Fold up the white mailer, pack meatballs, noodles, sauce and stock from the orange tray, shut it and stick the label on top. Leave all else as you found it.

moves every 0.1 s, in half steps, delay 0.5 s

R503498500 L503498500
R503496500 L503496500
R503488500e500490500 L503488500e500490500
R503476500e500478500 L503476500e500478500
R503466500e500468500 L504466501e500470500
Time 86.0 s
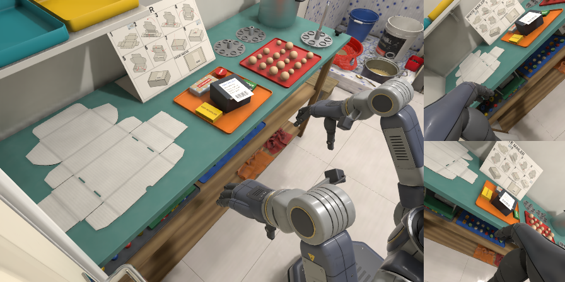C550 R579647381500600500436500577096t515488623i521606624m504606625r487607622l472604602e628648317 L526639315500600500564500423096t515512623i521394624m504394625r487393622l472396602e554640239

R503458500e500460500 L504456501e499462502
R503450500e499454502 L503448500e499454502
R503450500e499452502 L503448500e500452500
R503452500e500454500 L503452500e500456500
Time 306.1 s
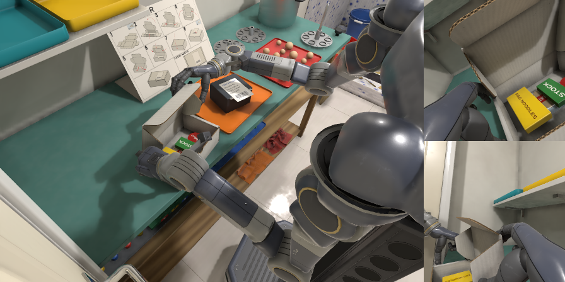C550 R487640408468550420428432487070t516505624i523591625m506588625r490540566l478540559e593638432 L468661359495597524582518445078t515499624i524405625m506407625r490460565l479460558e550654297

hold
R501500498501500498500t499501500i501497501m500497500
R505496497510504488500t500506500i500496500r500500499
R508490494516508477500t500508500i500495500m500497500r500500497l501500498
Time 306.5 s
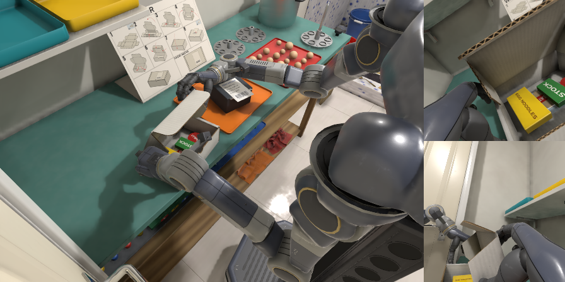C550 R490643407471544415438424482071t516504624i523591625m506589625r490540566l478540559e590638431 L468661359495597524582518445078t515499624i524405625m506407625r490460565l479460558e550654297

R511488493520510472500t501508500m500498500e532484527
R509488495523510472500t501506500i500493500m500497500r500500497l501500497e530474533
R508488494520510472500t501505500m500497500r500500497e523470535
R506488492520510472500t501504500i500493500m500497500l500500498
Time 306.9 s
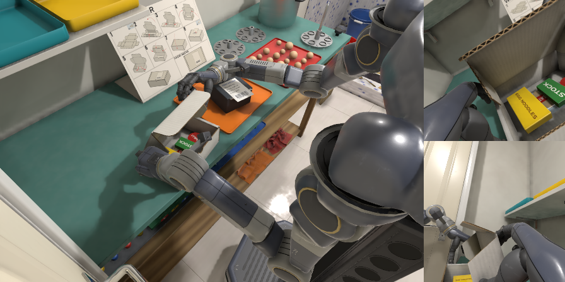C550 R490642407472548417435427480069t515505624i524590626m506587625r490540566l478540559e591638432 L468661359495597524582518445078t515499624i524405625m506407625r490460565l479460558e550654297

R509488492521510471500i500493500m500497500r500501498l500500498
R509488492521510471500t501501500i500496500m500499500 L501510498497500495500
R508490494519510471500i500499500m500501500r500500501l500500501 L500512497502502491500
R506490492517508470500t500498500i500502500m500503500 L498512496505502488500
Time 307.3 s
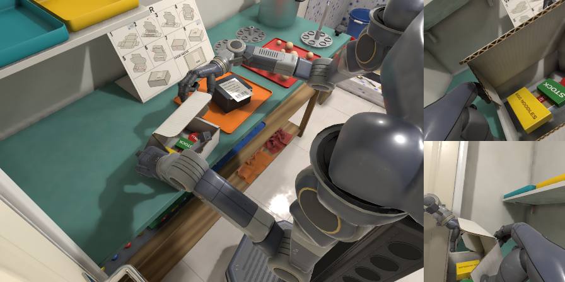C550 R492640407478565427420445476060t515511624i523588625m506584625r490540562l479540556e598633438 L468661359495597524582518445078t514499624i524404625m506407625r490460565l479460558e550654297

R505490491517504467500t499496500i500502500m500503500 L498512496506502487500
R506492489515504466500t499497500e467428537 L500512497507504485500
R505492488514504467500m500501500e465430530 L500512497507504485500
R505494488512504466500 L501512496506504487500
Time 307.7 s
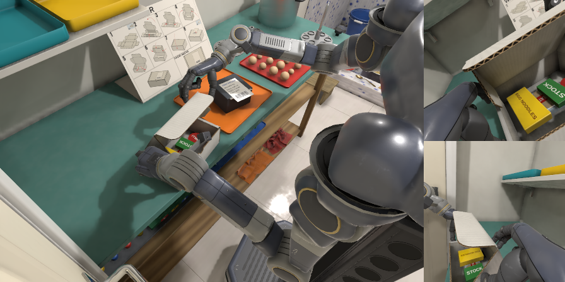C550 R494638406488579440409468475056t515513624i523587625m506582625r490541561l479540555e599623447 L468661359496596526581518445078t514499624i524404625m506407625r490460565l479460558e549655297

R505494488514506465500 L501512496502502491500
R505494488515506466500 L501512498
R503494487514506467500m500498500
R501494486513506469500t500503500i501498500m500499500r500500504l500499504 L503512500497502495500
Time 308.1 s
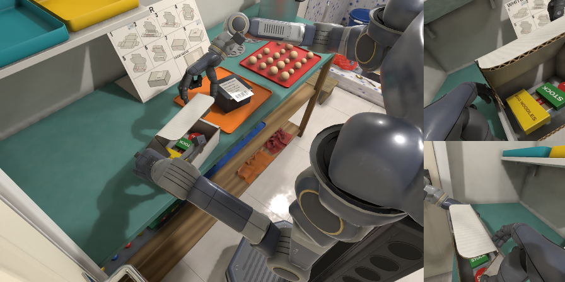C550 R496636405507586450403494477063t515510624i523590625m506586625r490540562l478540556e592608455 L468661359504594534582517445078t514499624i524405625m506407625r490460565l479460558e549655299

R501496486512514476500t501504500i500496501m500498500l500499503
R501498483510522485500t501509500i500494501m500495500r500500501l501500500e476462498
R501500480509528492500t501510499i500494500m500494499r500500497l501501497e487468500
R499502479507532498500t500510499i500494500m500494499e494476501
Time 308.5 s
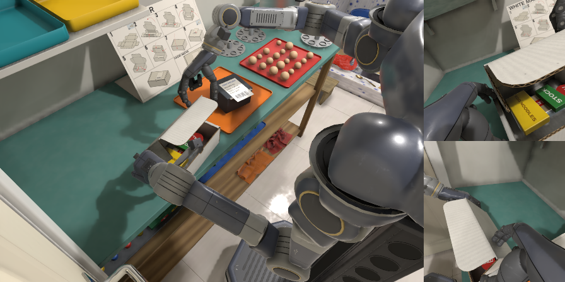C550 R497635403527587458404521483064t515510624i523590625m506588625r490540562l478540556e582595457 L468662359506593536581517445078t515499624i525404625m506407625r490460565l479460558e549654299

R498502480506534502500t500506499i500495499m500495499r500500497l500500498e499478502
R498502483506534505500i500496500m500495500r500500497l500501498
R497502485505534507500t500503500i500496500m500495500
R497504485505534507500i500496500m500495500r499501498l500501498
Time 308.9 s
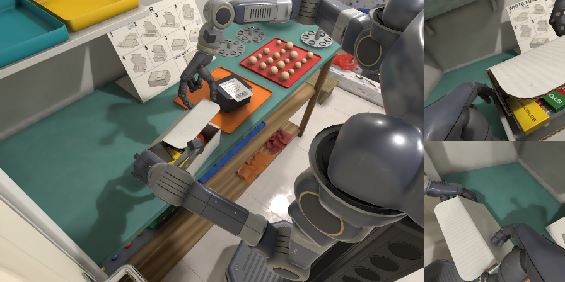C550 R497634401532587461406534500052t515517624i523585626m506585625r490540564l479539557e576587457 L468662359506593537581517444078t514499624i525404625m506407625r490460565l479460558e548654299

R497504485504534508500t500503500i500498500r499501498l500501498
R499502486501532508500t500501500m501498500
R499500492501520506500t500499500i500502500m501500500r500501500l501500500
Rr500500502l501499502e496490499
